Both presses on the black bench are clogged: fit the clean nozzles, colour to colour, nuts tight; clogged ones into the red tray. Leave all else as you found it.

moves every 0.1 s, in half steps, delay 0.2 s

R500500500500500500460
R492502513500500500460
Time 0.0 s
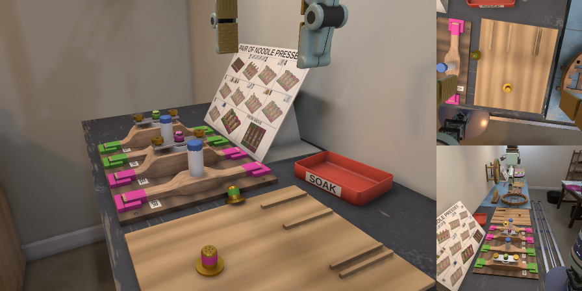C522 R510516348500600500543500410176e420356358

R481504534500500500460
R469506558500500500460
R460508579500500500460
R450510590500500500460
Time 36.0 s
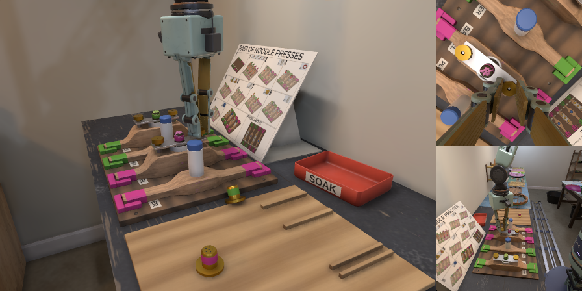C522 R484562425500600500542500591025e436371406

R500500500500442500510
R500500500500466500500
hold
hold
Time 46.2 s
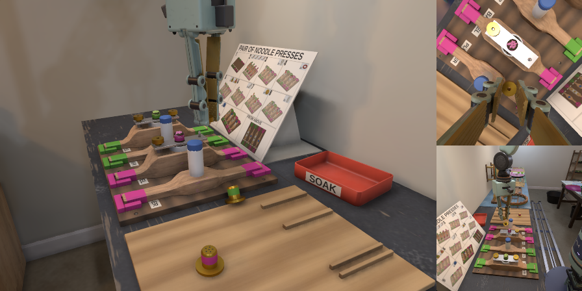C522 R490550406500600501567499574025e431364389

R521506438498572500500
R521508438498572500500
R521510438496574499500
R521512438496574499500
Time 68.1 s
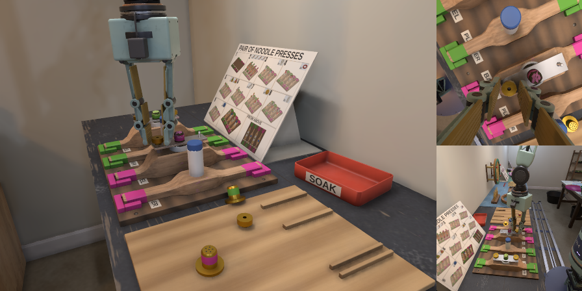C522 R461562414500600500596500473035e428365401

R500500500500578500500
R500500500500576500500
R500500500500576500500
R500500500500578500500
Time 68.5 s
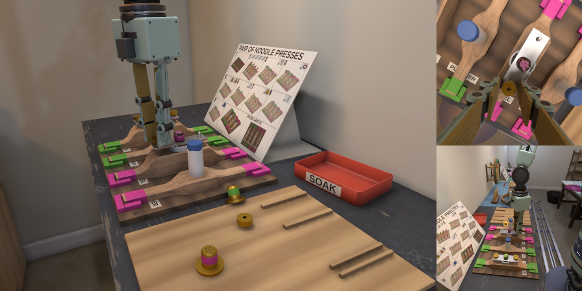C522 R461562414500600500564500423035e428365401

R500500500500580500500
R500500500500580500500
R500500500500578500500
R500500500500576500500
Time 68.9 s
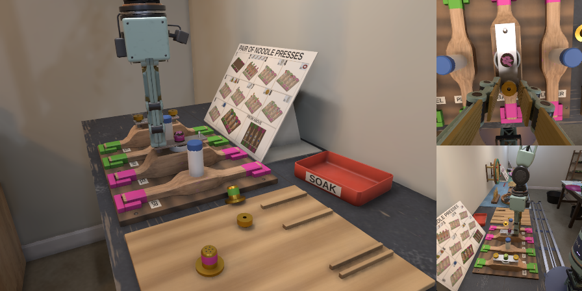C522 R461562414500600500508500400035e428365402

R500500500500576500500
R500500500500576500500
R500500500500578500500
R500500500500578500500
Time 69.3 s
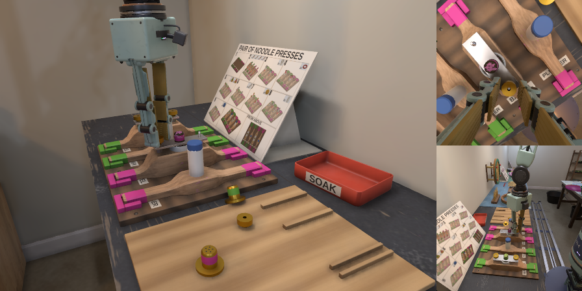C522 R461562414500600500451500413035e428365402

R500500502500576500500
R500500502500578500500
R500500500500580500500
R500500498500578500500
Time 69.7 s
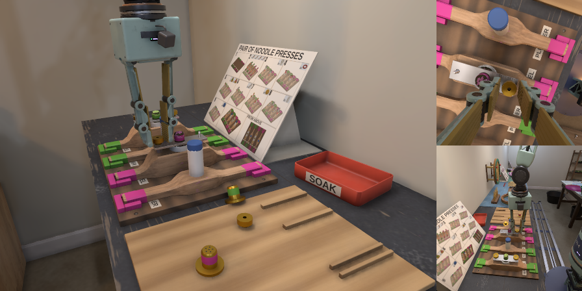C522 R461562414500600500410500456035e428365402

R500500500500578500500
R500500500500578500500
R500500500500576500500
R500500500500572500500
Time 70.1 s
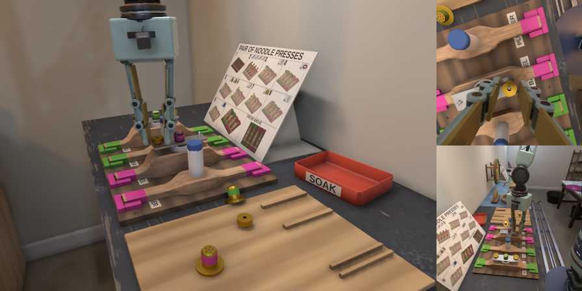C522 R461562414500600500401500516035e428365402

R500500500500566500500
R500500500500548500500
R500500500500522498500
hold
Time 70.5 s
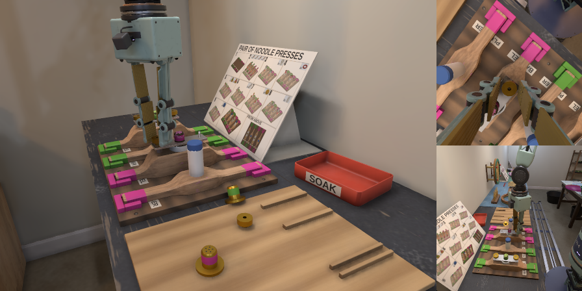C522 R461562414500600500423500564035e428365402

hold
R500500500500498500481
hold
hold
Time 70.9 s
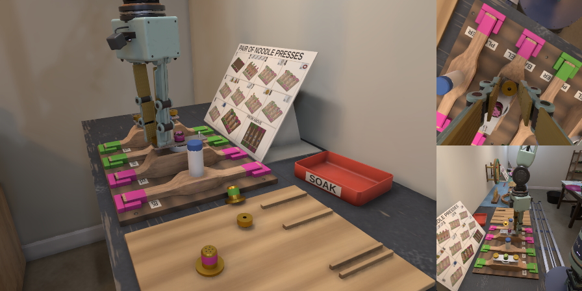C522 R461562414500600500427500568035e428365402

hold
hold
hold
hold
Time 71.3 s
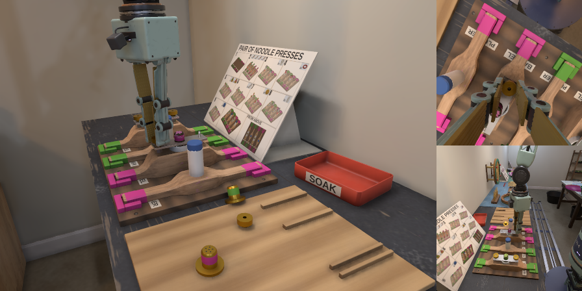C522 R461562414500600500426500568025e428365402

hold
R500500500500474500500
R500500500500446500500
R500500500500432502500
R500500500500426502500
R500500500500424500500
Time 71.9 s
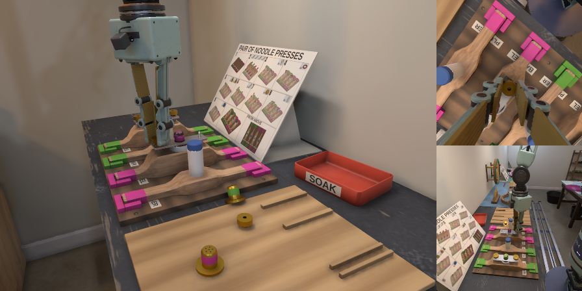C522 R461562414500600500411500545025e428365402

R500500500500424500500
R500500500500422500500
R500500500500422500500
R500500500500424500500
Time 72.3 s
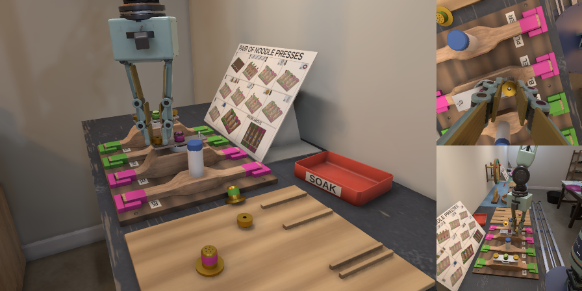C522 R460562414500600500401500488025e428365402

R500500500500424500500
R500500500500422500500
R500500500500420500500
R500500500500420500500
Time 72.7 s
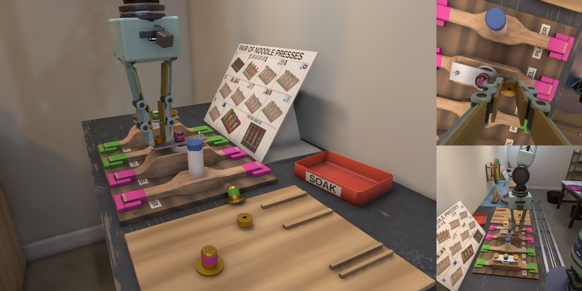C522 R460562414500600500425500434025e428365401

R500500500500422500500
R500500500500422500500
R500500500500422500500
R500500500500424500500
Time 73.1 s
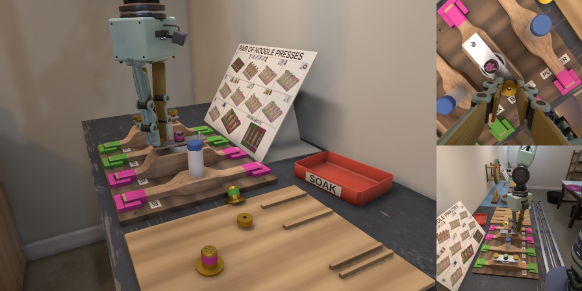C522 R460562414500600500477500403025e428365401

R500500500500424500500
R500500500500422500500
R500500500500422500500
R500500500500422500500
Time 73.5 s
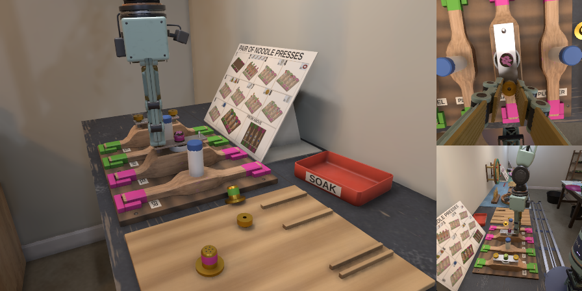C522 R460562414500600500536500407025e428365401

R500500500500422500500
R500500500500420500500
R500500500500420500500
R500500500500422500500
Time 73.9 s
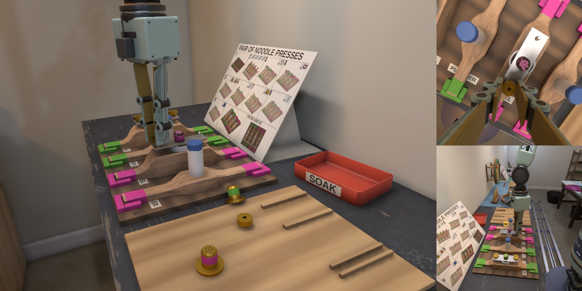C522 R460562414500600500583500444025e428365401

R500500500500424500500
R500500500500424500500
R500500500500422500500
R500500500500422500500
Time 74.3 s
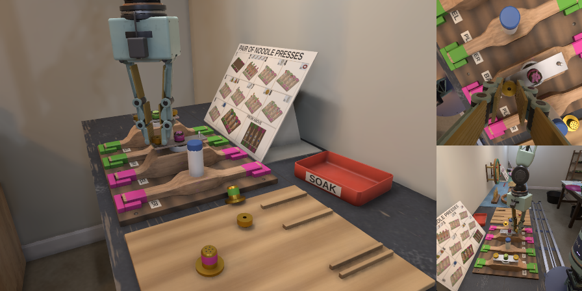C522 R461562414500600500600500501025e428365401

R500500500500424500500
R500500500500424500500
R500500500500422500500
R500500500500420500500
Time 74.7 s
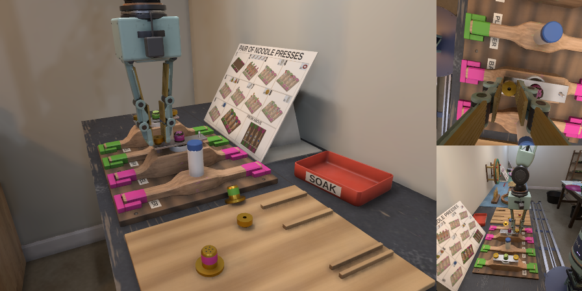C522 R461562414500600500582500557025e428365402

R500500500500420500500
R500500500500422500500
R500500500500428500500
R500500500500436500510
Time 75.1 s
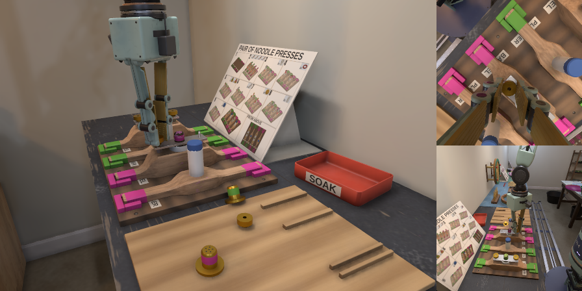C522 R461562414500600500534500594025e428365402

R500500500500458500500
R500500500500484500500
R500500500
hold
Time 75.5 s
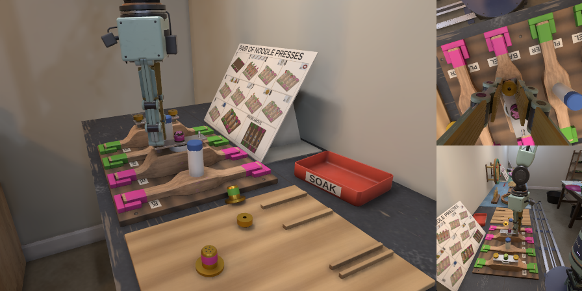C522 R460562414500600500494500600035e428365402

R500500500500518500500
R500500500500544500500
R500500500500564500500
R500500500500574500500
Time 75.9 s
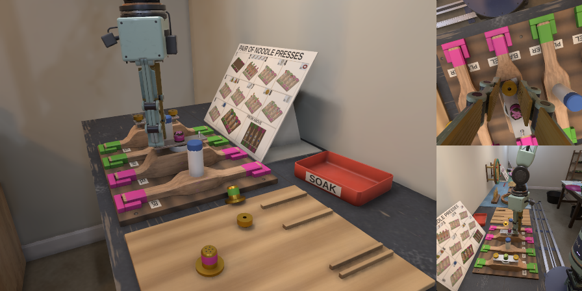C522 R460562414500600500504500600035e428365402

R500500500500578500500
R500500500500578500500
R500500500500578500500
R500500500500578500500
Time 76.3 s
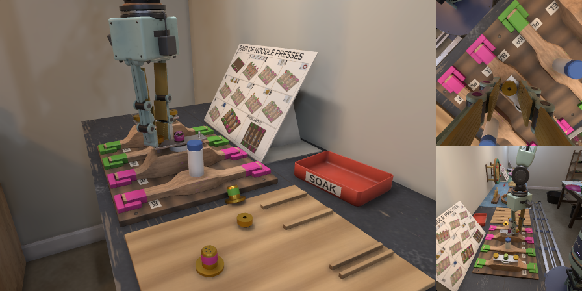C522 R461562414500600500558500582035e428365402

R500500500500578500500
R500500500500578500500
R500500500500578500500
R500500500500578500500
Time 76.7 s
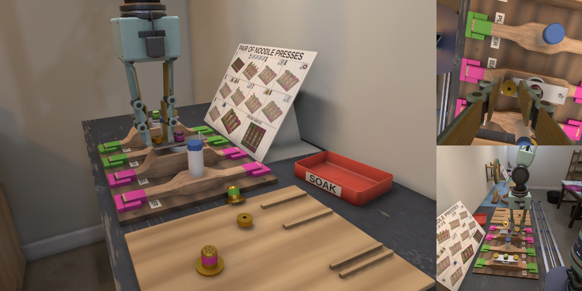C522 R461562414500600500594500534035e428365402

R500500500500578500500
R500500500500578500500
R500500500500578500500
R500500500500578500500
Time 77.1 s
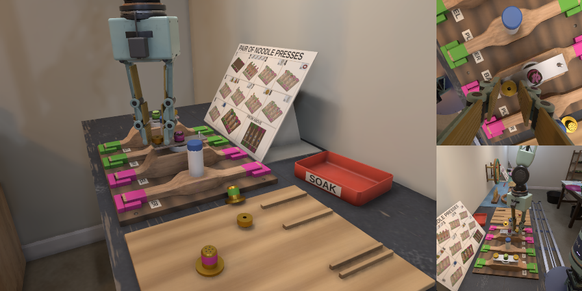C522 R461562414500600500597500474035e428365401

R500500500500578500500
R500500500500578500500
R500500500500578500500
R500500500500578500500
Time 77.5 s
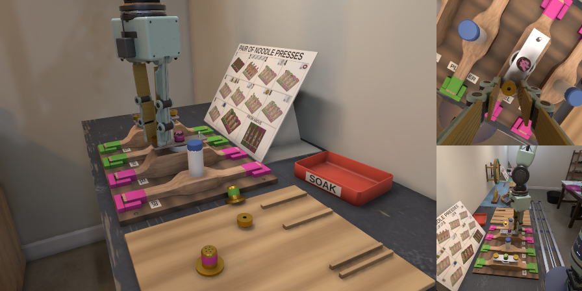C522 R461562414500600500564500423035e428365401

R500500500500578500500
R500500500500578500500
R500500500500578500500
R500500500500578500500
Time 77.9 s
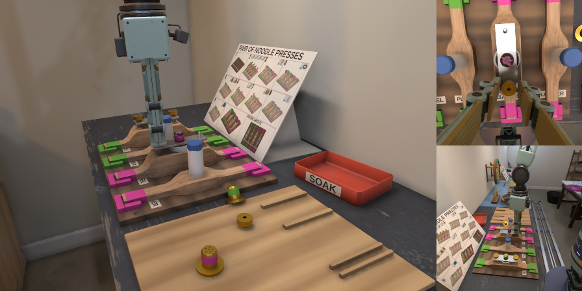C522 R461562414500600500509500400035e428365401

R500500500500578500500
R500500502500578500500
R500500502500578500500
R500500500500578500500
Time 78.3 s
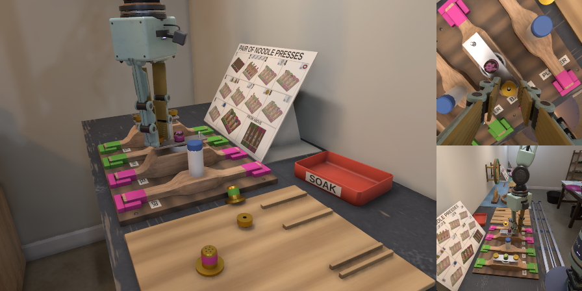C522 R461562414500600500450500413035e428365402

R500500498500578500500
R500500500500578500500
R500500500500574500500
R500500500500564500500
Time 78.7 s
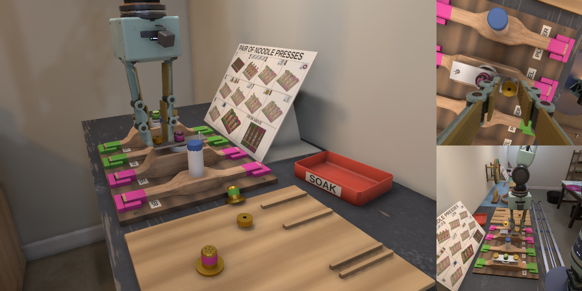C522 R461562414500600500410500457035e428365402

R500500500500542500500
hold
hold
R500500500500498500481
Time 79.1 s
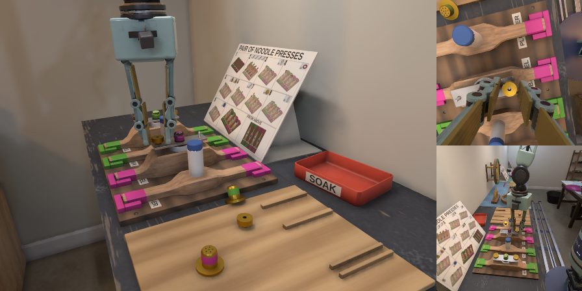C522 R461562414500600500400500496035e428365402

hold
hold
hold
hold
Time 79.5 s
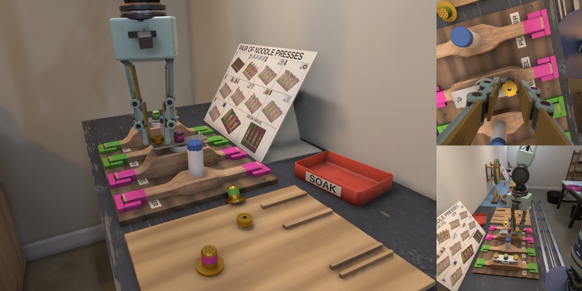C522 R461562414500600500400500496027e428365402

hold
hold
hold
R500500500500476500500
R500500500500448500500
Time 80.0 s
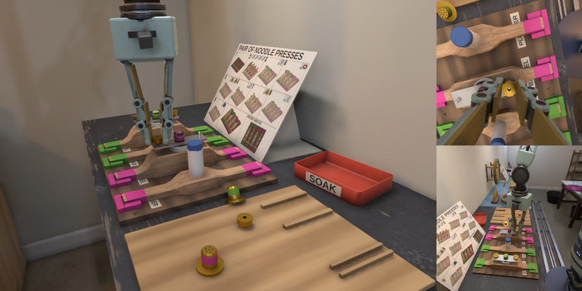C522 R460562414500600500400500496025e428365402

R500500500500432500500
R500500500500424500500
R500500500500422500500
R500500500500422500500
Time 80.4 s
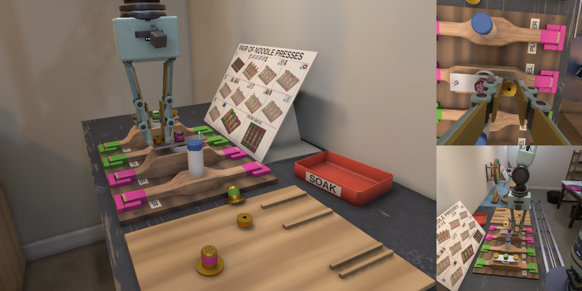C522 R461562414500600500414500449025e428365402

R500500500500422500500
R500500500500422500500
R500500500500422500500
R500500500500422500500
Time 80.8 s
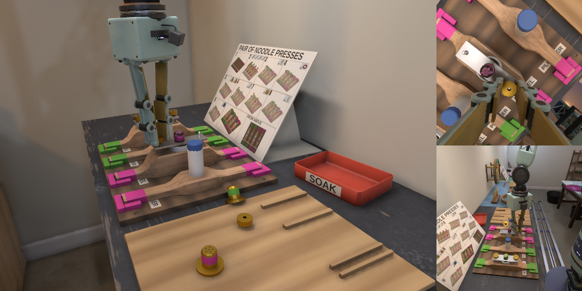C522 R461562414500600500458500409025e428365402

R500500500500422500500
R500500500500422500500
R500500500500422500500
R500500500500422500500
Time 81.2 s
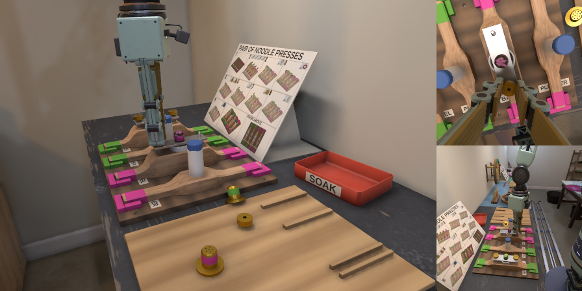C522 R461562414500600500518500402025e428365402

R500500500500422500500
R500500500500420500500
R500500500500422500500
R500500500500422500500
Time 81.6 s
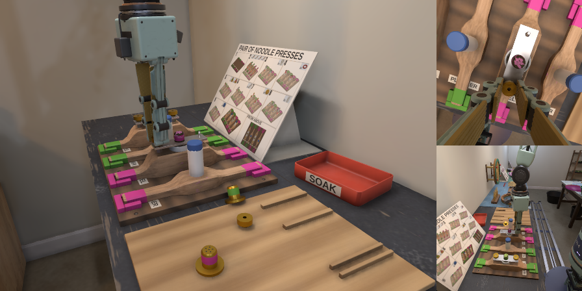C522 R461562414500600500571500430025e428365401

R500500498500422500500
R500500498500422500500
R500500500500422500500
R500500500500420500500
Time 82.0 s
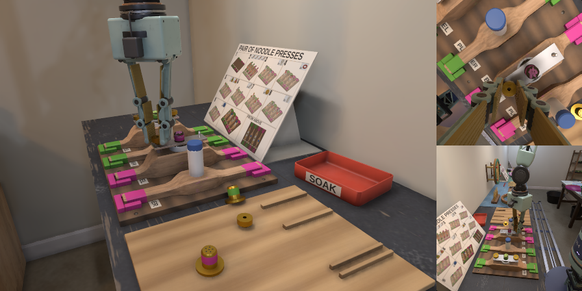C522 R461562414500600500598500482025e428365401

R500500500500420500500
R500500500500422500500
R500500500500422500500
R500500500500422500500
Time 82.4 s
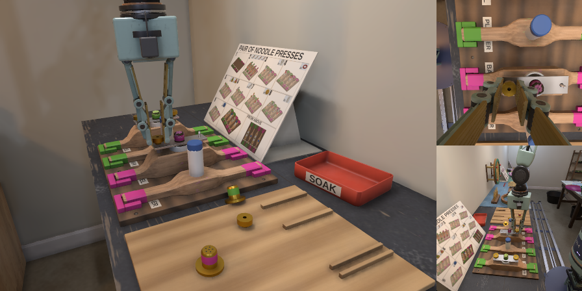C522 R460562414500600500591500542025e428365401

R500500500500422500500
R500500500500422500500
R502500500500422500500
R502500500500424500500
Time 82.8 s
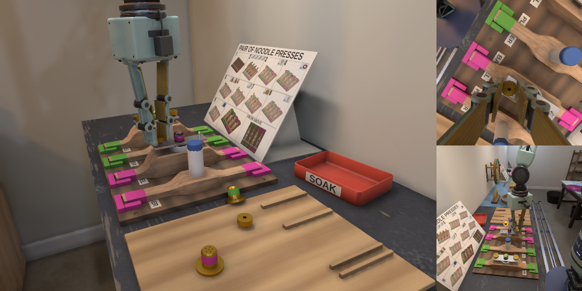C522 R460562414500600500550500587025e428365401

R500500500500430500500
R500500500500440500510
R500500500500466500500
R500500500500490500500
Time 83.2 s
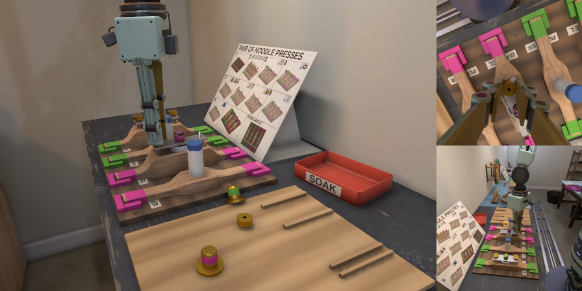C522 R461562414500600500499500600025e428365401

R500500500
R500500500500506500500
R500500500500526500500
R500500500500550500500
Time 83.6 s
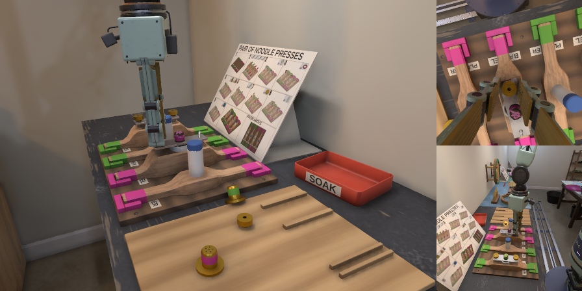C522 R461562414500600500495500600035e428365401

R500500500500566500500
R500500500500576500500
R500500500500578500500
R500500500500578500500
